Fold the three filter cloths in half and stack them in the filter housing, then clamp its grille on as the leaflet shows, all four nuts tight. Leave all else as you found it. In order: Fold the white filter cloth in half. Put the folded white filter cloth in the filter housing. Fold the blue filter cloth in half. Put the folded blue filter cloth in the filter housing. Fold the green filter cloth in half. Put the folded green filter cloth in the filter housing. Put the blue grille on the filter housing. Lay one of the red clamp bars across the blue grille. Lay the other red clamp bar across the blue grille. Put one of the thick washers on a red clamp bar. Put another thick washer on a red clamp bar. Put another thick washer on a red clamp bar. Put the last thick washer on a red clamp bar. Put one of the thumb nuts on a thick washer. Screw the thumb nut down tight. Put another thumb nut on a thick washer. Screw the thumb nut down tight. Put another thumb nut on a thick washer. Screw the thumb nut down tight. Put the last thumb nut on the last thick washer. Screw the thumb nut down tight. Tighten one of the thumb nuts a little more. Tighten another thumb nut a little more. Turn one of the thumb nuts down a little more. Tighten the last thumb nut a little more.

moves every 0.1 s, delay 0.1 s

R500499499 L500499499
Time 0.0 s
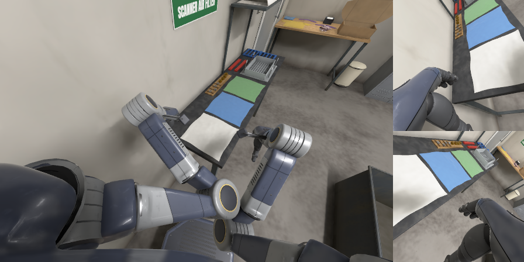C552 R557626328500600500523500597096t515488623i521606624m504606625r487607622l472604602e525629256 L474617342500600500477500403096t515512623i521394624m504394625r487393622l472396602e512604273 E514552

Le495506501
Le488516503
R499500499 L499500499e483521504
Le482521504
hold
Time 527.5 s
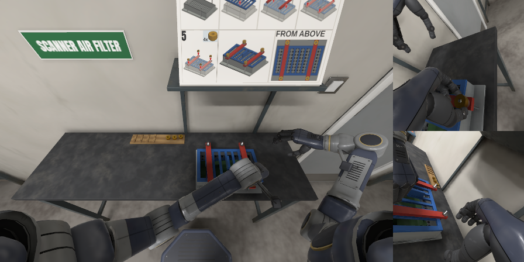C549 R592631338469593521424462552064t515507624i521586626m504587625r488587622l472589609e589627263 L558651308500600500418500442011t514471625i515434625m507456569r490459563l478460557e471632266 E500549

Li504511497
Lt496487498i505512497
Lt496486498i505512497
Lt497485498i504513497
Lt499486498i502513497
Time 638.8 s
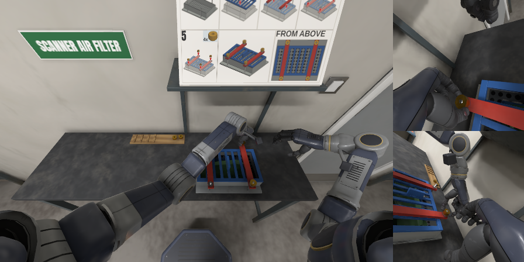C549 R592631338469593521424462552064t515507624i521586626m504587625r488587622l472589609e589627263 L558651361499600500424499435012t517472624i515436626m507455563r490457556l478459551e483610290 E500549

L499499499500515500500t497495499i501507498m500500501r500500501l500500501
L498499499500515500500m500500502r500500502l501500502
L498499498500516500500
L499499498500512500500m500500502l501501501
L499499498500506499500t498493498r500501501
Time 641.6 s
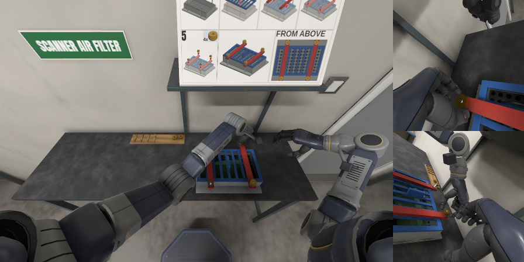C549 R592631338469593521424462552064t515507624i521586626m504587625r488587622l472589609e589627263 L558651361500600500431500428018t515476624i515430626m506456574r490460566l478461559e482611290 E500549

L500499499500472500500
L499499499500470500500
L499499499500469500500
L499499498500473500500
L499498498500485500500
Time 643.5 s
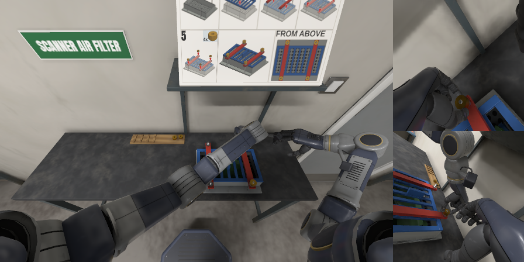C549 R592631338469593521424462552064t515507624i521586626m504587625r488587622l472589609e589627263 L558651361500600500486500401012t515473624i515436625m506456573r490460565l479461558e490607287 E500549

Lt501487497i502512497m500500497r500500497l501500498
L499499499m500500497l501499498
Lm500500497r500500497l500500498
Lm500500497l500500498
Lm500500497r500499497l500500498
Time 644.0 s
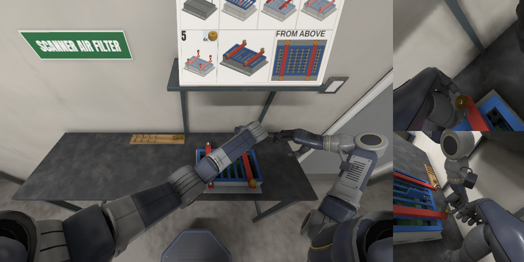C549 R592631338469593521424462552064t515507624i521586626m504587625r488587622l472589609e589627263 L558651361500600500486500401011t515472624i516436625m506456568r490460561l479460554e490607287 E500549

hold
Li501512496m500500497r500499498l500499498
hold
Lm500499498r499499498l500499499
hold
hold
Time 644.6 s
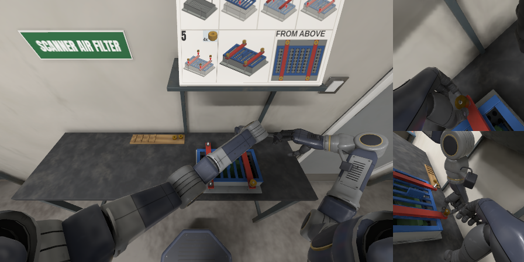C549 R592631338469593521424462552064t515507624i521586626m504587625r488587622l472589609e589627263 L558651361500600500486500401011t515472624i515437625m506456563r490458556l478459551e490606287 E500549

L498499499500509500500
L498500499500521500500
L498500499500529500500
L498499499500530500500
L499499498500529499500t495488496r500499500l500499500
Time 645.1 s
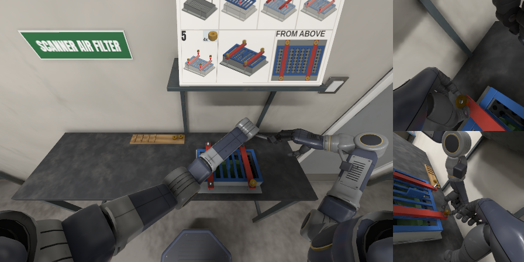C549 R592631338469593521424462552064t515507624i521586626m504587625r488587622l472589609e589627263 L558651361500600500451499413011t521471624i515436625m506455563r490458556l478459551e485611288 E500549

L499500498500529499500
L499500499501525499500t491490497i502514496
L497499500501517500500
L497499501500512500500
L497499501500510500500
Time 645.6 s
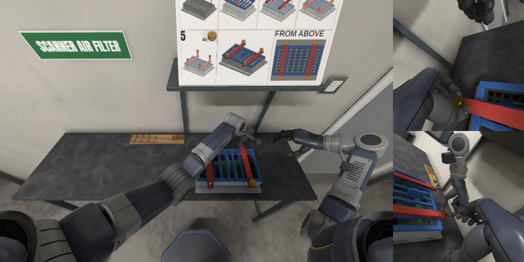C549 R592631338469593521424462552064t515507624i521586626m504587625r488587622l472589609e588627263 L558651361500600500423500437010t520470624i515436625m506455563r490457556l478458551e482611290 E500549

L497499500500509500500
L497499500500509500500t491490497i502513496
L498499500501509500500
L498499501501509501500
L497499501500509501500
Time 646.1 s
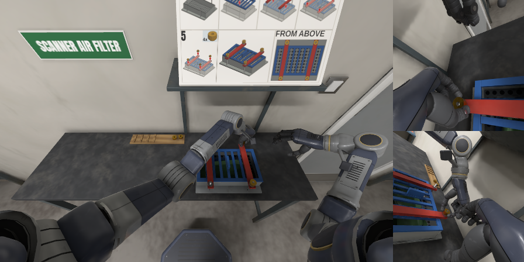C549 R592631338469593521424462552064t515507624i521586626m504587625r488587622l472589609e589627263 L559651360501600500413501451009t519470624i515438625m506455563r490457556l478458551e482609292 E500549

L497498501500509500500
L498498501501508500500
L497499502501504500500
L497498502
hold
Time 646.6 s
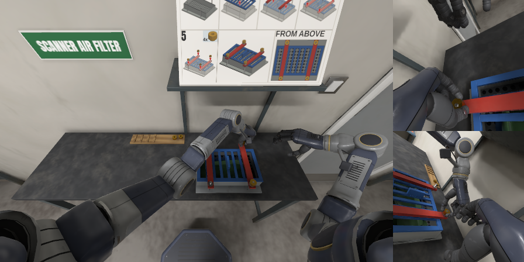C549 R592631338469593521424462552064t515507624i521586626m504587625r488587622l472589609e589627263 L559651359501600499407500462006t517470624i516441624m506455563r490457556l478458551e483606294 E500549

hold
L499499499500500500500t496494499i501504499
Lt500499500i500501500
Lt501502500i500498500
Lt501503500i500497500
Lt500504500i500496500
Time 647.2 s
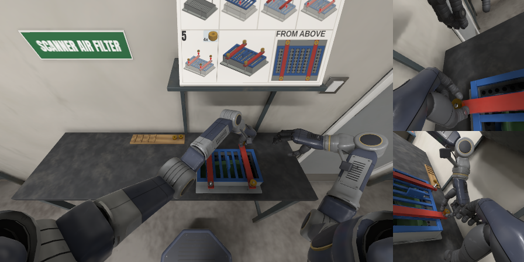C549 R592631338469593521424462552064t515507624i521586626m504587625r488587622l472589609e589627263 L560651358501600499407501462009t518472624i516440624m506455563r490457556l478458551e483606293 E500549

Li499496500
hold
Lt499501500i500498501m500500502r500501501l500501501
Lt498501500i500497501m500500504r500501504l500500503
Lt498501500i500496501m500501504l500501504
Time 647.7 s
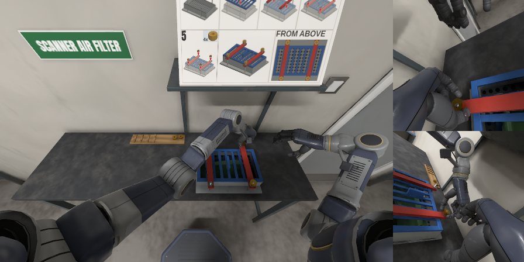C549 R592631338469593521424462552064t515507624i521586626m504587625r488587622l472589609e589627263 L560651359501600499407500462015t517475624i516435625m506455565r490458558l478459552e483606293 E500549

Lm500501507r500501507l501503504
Lt499501500i500497500m500500504l501502504
Lm500499504r500501504l501501504
Li499499500m500500502r500500502l501500502
L497499499500494500500m500500502l500500502
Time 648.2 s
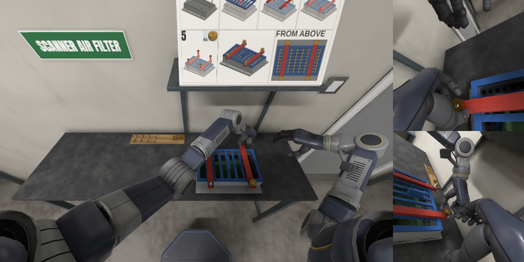C549 R592631338469593521424462552064t515507624i521586626m504587625r488587622l472589609e589627263 L560651359501600499407500462018t516476624i516430625m506456571r490460565l479461558e483606293 E500549

L496499499500482500500m500500502r500500501l500500501
L495500498500473500500
L495499497500470500500m500500502
L496499497500471500500
L497499497501472500500
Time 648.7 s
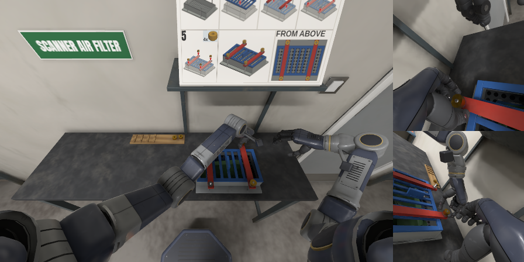C549 R592631338469593521424462552064t515507624i521586626m504587625r488587622l472589609e589627263 L558651358501600499433500425019t515476624i515428625m507456574r490460566l478461559e482613288 E500549

L496500498501471500500
L496500498500470500500i501504500
L495500499499469501500
L498499499500506500500i500507499
Li499509498
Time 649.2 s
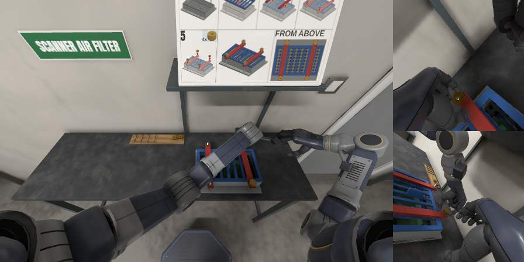C549 R592631338469593521424462552064t515507624i521586626m504587625r488587622l472589609e588627263 L557651358501600500471500404021t515476624i516425626m507456574r490460566l478461559e486612285 E500549

Li500510498
L498499497500501500500
Li500510498
Lt499507500i500504499
L498499498500502500500t500510500i501499499
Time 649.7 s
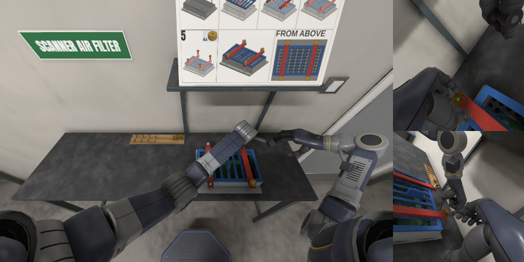C549 R592631338469593521424462552064t515507624i521586626m504587625r488587622l472589609e588627262 L558651358502600501456502410020t515476624i514427626m507456574r490460566l478461559e484614285 E500549

L497499498500504500500i501498499
L498499498500505500500i500498500
L499499499499504500500i500498500
L499499499499504499500
L499499499500504499500i500498500
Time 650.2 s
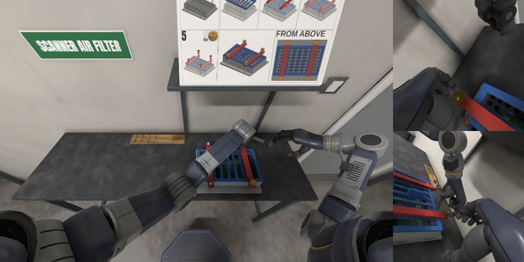C549 R592631338469593521424462552064t515507624i521586626m504587625r488587622l472589609e589627263 L558651358502600500449501414032t515486624i515423625m507456574r490460566l478461559e483614286 E500549

L499499499500504500500
L499499499500504500500
L499499499500504500500i500499500
hold
hold
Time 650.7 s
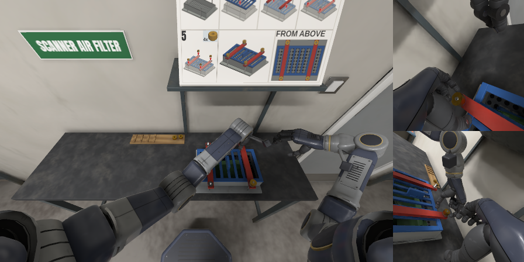C549 R592631338469593521424462552064t515507624i521586626m504587625r488587622l472589609e589627263 L558651358502600500444501417033t515486624i515421625m507456574r490460566l478461559e483614286 E500549

hold
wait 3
L498499499500496500500
L498499499500487500500
L498499499500481500500
L498499499500480500500
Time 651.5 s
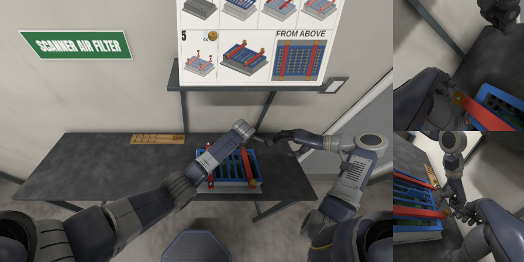C549 R592631338469593521424462552064t515507624i521586626m504587625r488587622l472589609e589627263 L557651358502600500458501409033t515486624i515420625m507456574r490460566l478461559e485613285 E500549

L498499499501480500500
L498499499501480500500
L498499499500485500500
L498499499500493500500
L498499499
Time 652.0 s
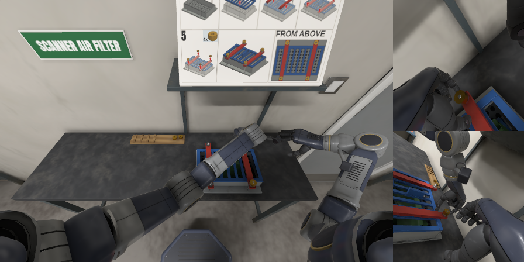C549 R592631338469593521424462552064t515507624i521586626m504587625r488587622l472589609e589627263 L557651358502600501486501401033t515486624i515420625m507456574r490460566l478461559e488611285 E500549

hold
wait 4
Lt500495500i500505500
hold
Lt500495500i500505500
Lt500496500i500499500
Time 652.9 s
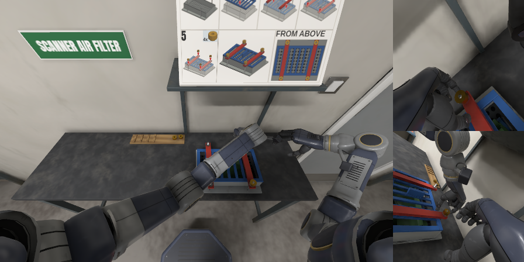C549 R592631338469593521424462552064t515507624i521586626m504587625r488587622l472589609e589627263 L557651358502600501486501401028t515483624i515424625m507456574r490460566l478461559e488611285 E500549

Lt500496500i500499500
L498499498
Lt499496500
hold
Lt500497500
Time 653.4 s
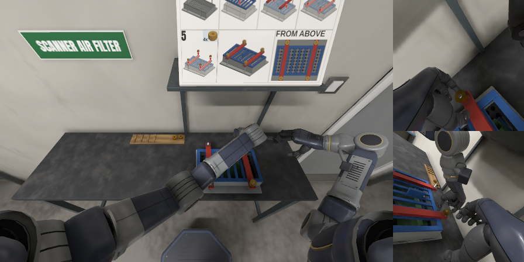C549 R592631338469593521424462552064t515507624i521586626m504587625r488587622l472589609e589627263 L557651358502600501486501401022t515477624i515423625m507456574r490460566l478461559e488611284 E500549

Lt500497500
Lt500497500
Lt500497500
Lt500497500
Lt500497500
Lt500497500
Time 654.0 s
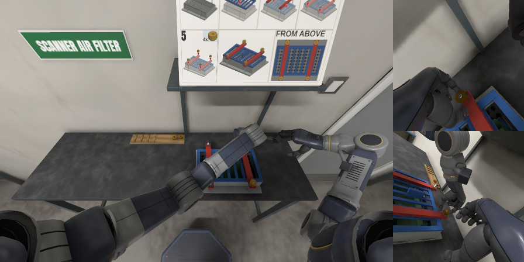C549 R592631338469593521424462552064t515507624i521586626m504587625r488587622l472589609e589627263 L557651358502600501486501401017t515471624i515423625m507456574r490460566l478461559e488611284 E500549

Lt500497500
Lt500497500
Lt500497500
Lt500497500
Lt500497500
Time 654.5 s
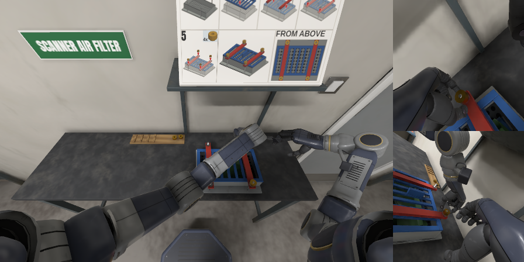C549 R592631338469593521424462552064t515507624i521586626m504587625r488587622l472589609e589627263 L557651358502600501486501401013t515467624i515423625m507456574r490460566l478461559e488611284 E500549

Lt500497500
Lt500497500
Lt499497500
Lt499497500
Lt500497500
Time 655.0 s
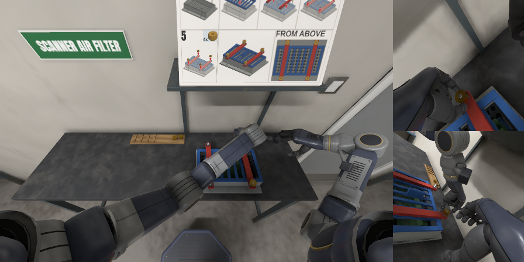C549 R592631338469593521424462552064t515507624i521586626m504587625r488587622l472589609e589627263 L557651358502600501486501401008t515462625i515423625m507456574r490460566l478461559e488611284 E500549

Lt500499499i500502500
Lt501495498i501507500m500500498r500500498l500500499
Lt501490496i501512498m500500497r500500497l501500497
Lt501489496i501513498m500500497r500500497
Lt501489496m500500497r500500497l501499497
Lm500500497r500500497
Lm500500497r500500497l500500498
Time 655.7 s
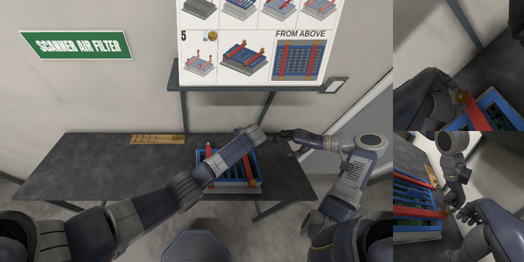C549 R592631338469593521424462552064t515507624i521586626m504587625r488587622l472589609e589627263 L557651358502600501486501401005t515461624i515425625m507456570r490460562l479460555e488611284 E500549

Lm500500497r500500497l500500498
hold
Lm500500497r500499497l500499498
hold
Lm500500497l500499498
hold
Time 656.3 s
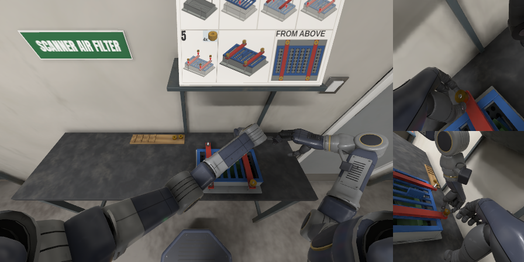C549 R592631338469593521424462552064t515507624i521586626m504587625r488587622l472589609e589627263 L557651358502600501486501401005t515461624i515425625m507456565r490459558l478460552e488611284 E500549

L499499499500507500500m500499498r500499499l500499499
L499499499500519500500
L499499499500527500500
L499499499500530500500r499499499
L500499498500529499500
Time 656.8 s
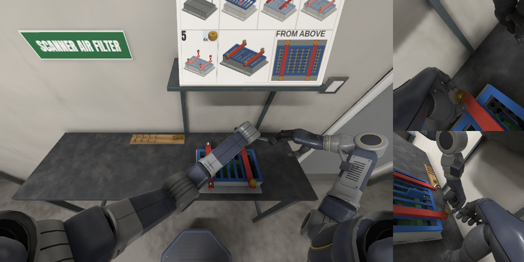C549 R592631338469593521424462552064t515507624i521586626m504587625r488587622l472589609e589627263 L556651358501600500463501407006t517461624i514425625m507455563r490458556l478458551e485614285 E500549

L500499498500528499500
L499499498500526500500t496489496i503513498
L498499499500520500500
L497499500500513500500
L498499500500509500500
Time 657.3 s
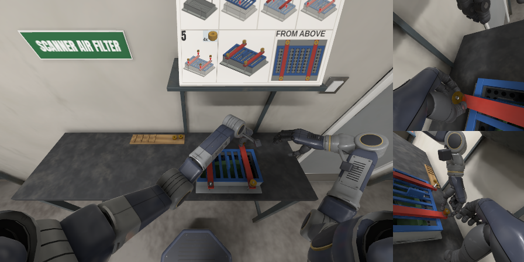C549 R592631338469593521424462552064t515507624i521586626m504587625r488587622l472589609e589627263 L556651358501600500423501436006t517461624i515425625m507455563r490457556l478458551e480613289 E500549

L498499500500509500500
L498499500500509499500
L498499500500509499500
L499499499500509500500
L499499498500509500500
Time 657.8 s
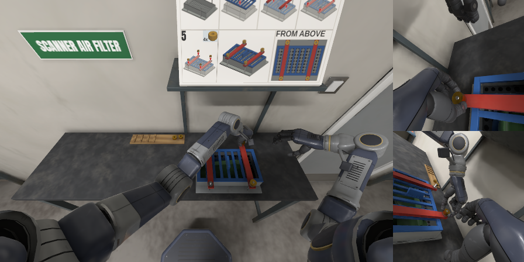C549 R592631338469593521424462552064t515507624i521586626m504587625r488587622l472589609e589627263 L556651359502600499414501449006t517461624i515425625m507455563r490457556l478458551e480612291 E500549

L499499498500510500500
L499499499500509500500
L499499500500505500500
hold
hold
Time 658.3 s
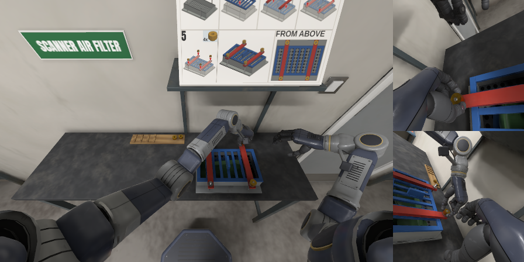C549 R592631338469593521424462552064t515507624i521586626m504587625r488587622l472589609e589627263 L557651358501600499407501463004t515461624i516428625m507455563r490457556l478458551e481609293 E500549

L499499499500500500500t499492497i500506499
Lt500497499i500502500
Lt500501500i500499500
Lt500502500i500498500
Lt500503500i500497500
Lt500504500i500496500
Lt500521500i500488500m500501505r500500503l501502502
Lt500521500i500491500m500501506r500501504l501503503
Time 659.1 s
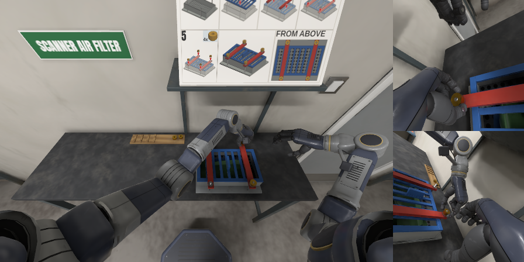C549 R592631338469593521424462552064t515507624i521586626m504587625r488587622l472589609e589627263 L557651358501600499407501463012t515466624i516423625m507455563r490457556l478458551e481609293 E500549

Lt500516500i500496500m500500506r500502507l500501504
Li500503500m500500506r500501504l500501503
Li499505500m500501505r500500504
Lt500501500r500500502l501500502
Lm500500502r500500502l501500502
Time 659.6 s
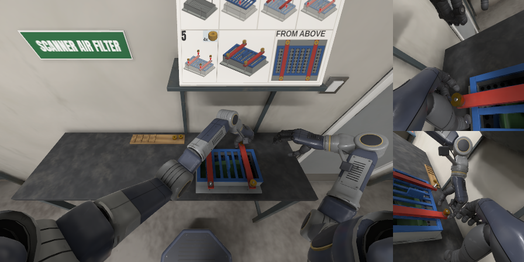C549 R592631338469593521424462552064t515507624i521586626m504587625r488587622l472589609e589627263 L557651358501600499407501463032t515485624i515420625m507457573r490459563l478461556e481609293 E500549

Lr500500502
Ll500500502
Lr500501501
L499499499500498500500l500500502
L498499499500487500500
L498500498500476500500
L499499498501472500500
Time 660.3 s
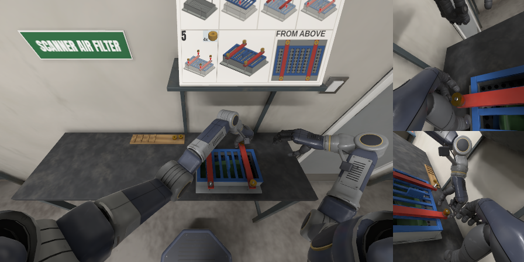C549 R592631338469593521424462552064t515507624i521586626m504587625r488587622l472589609e589627262 L556651358501600499411500455032t515486624i515421625m507456574r490460566l478461560e480610292 E500549

L499498499501472500500
L499499499500472500500
L499500499500472500500
L499500499500472500500
L499499499500471500500
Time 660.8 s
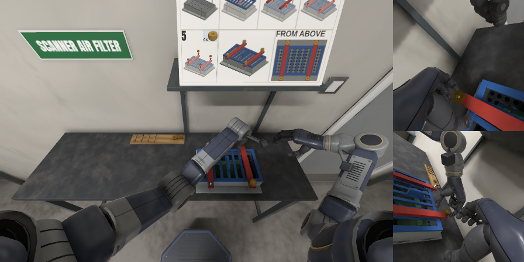C549 R592631338469593521424462552064t515507624i521586626m504587625r488587622l472589609e589627263 L556651358502600500450501414032t515486624i515420625m507456574r490460566l478461560e483614285 E500549

L500498499500469500500
L500499498500476500500
L499499498501489500500
L498499499500497500500
hold
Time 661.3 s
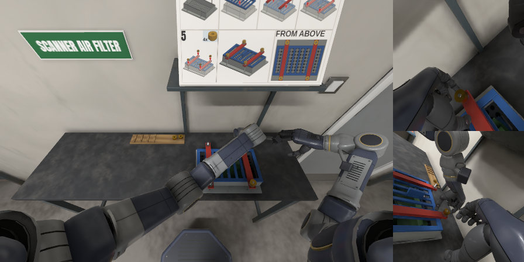C549 R592631338469593521424462552064t515507624i521586626m504587625r488587622l472589609e589627263 L556651358502600501486501401032t515486624i515421625m507456574r490460566l478461560e488611285 E500549

L498499499500500500500
hold
hold
hold
Lt500495500i500505500
L499499499
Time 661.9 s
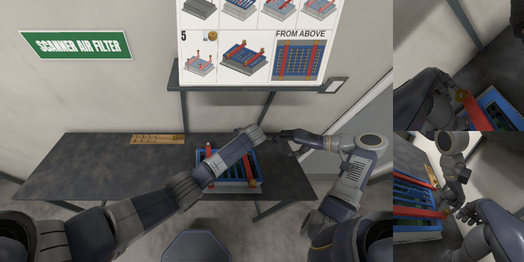C549 R592631338469593521424462552064t515507624i521586626m504587625r488587622l472589609e589627263 L556651358502600500486501401031t515485624i515422625m507456574r490460566l478461560e488611284 E500549

Li500505500
Lt500496500i500499500
hold
Lt500497500
Lt500497500
Lt500497500
Lt500497500
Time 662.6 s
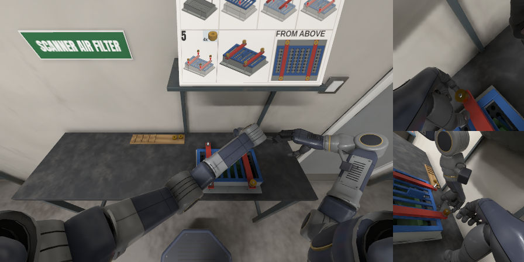C549 R592631338469593521424462552064t515507624i521586626m504587625r488587622l472589609e589627263 L556651358502600500486501401023t515477624i514422625m507456574r490460566l478461560e488611285 E500549

Lt500497500
Lt500497500
Lt500497500
Lt500497500
hold
Lt500497500
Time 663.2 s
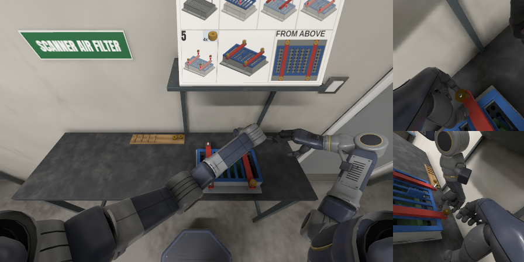C549 R592631338469593521424462552064t515507624i521586626m504587625r488587622l472589609e589627263 L556651358502600500486501401017t516472624i514422625m507456574r490460566l478461560e488611284 E500549

hold
Lt499497500
hold
Lt500498500
Lt500498500
Lt500497500
hold
Lt500498500
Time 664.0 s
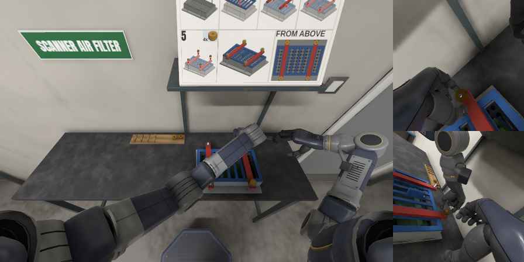C549 R592631338469593521424462552064t515507624i521586626m504587625r488587622l472589609e589627263 L556651358502600500486501401012t515466624i514422625m507456574r490460566l478461560e488611284 E500549

Lt500498500
Lt500498500
Lt500498500
Lt500497500
hold
Lt500497500
Lt500497500
Lt500498499i501505500l501500499
Lt500494497i501510499m500500497r500499498l501499498
Lt501490495i502514498r500500497l501500497
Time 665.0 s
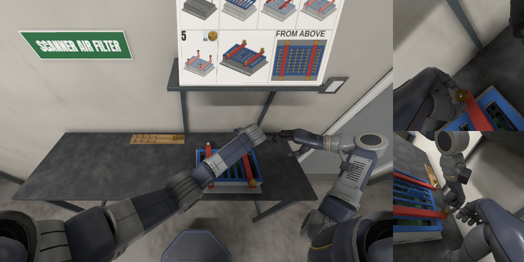C549 R592631338469593521424462552064t515507624i521586626m504587625r488587622l472589609e589627263 L556651358502600500486501401006t515461624i515423625m507456574r490460566l479461559e488611285 E500549

Lt501490496m500500497r500500497l501500497
Lt501489496m500500497r500500497l501500497
Lm500500497r500500497
Lm500500497r500500497l500500498
Lm500500497r500500497l500500498
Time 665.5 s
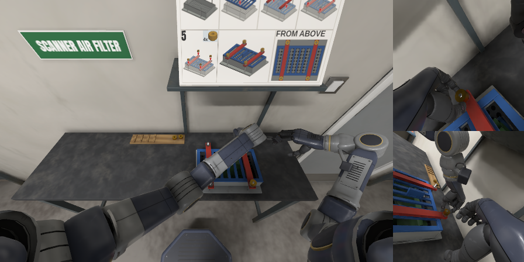C549 R592631338469593521424462552064t515507624i521586626m504587625r488587622l472589609e589627262 L556651358502600500486501401005t515461623i515425625m507456568r490460561l479461555e488611284 E500549

hold
Lm500500497r500499497l500499498
hold
hold
L499499499500507500500m500499498r500499499l500499499
L499499499500519500500
